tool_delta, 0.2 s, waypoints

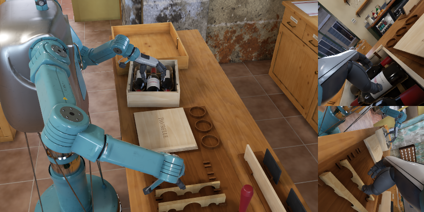R 72 837 698, 40 91 7, -17 0 99, 35, tips 15 21 125, 21 71 125, 4 71 126. L -21 825 1277, 21 98 4, -98 21 -2, 63, tips 15 -7 124, 21 -85 125, 4 -85 125. Base. Camera 924, 0 61 79, 100 0 0

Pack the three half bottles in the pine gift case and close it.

R500500500500500500491t500503500i500495500m500494500 L477474471500499506499t500499500m500501500 B500500500
